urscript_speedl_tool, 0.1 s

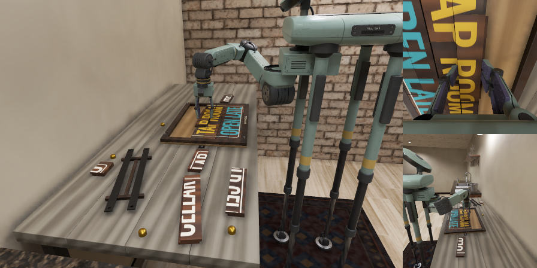R -1 430 1137, 0 100 2, -98 0 19, 48. Base. Camera 479, -2 42 91, 100 4 0

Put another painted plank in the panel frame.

speedl(in_tool([-0.005, -0.003, 0.016, 0.00, 0.00, 0.00]), a=5)
rq_move(174)
set_base([0.000, 0.000, 0.00])
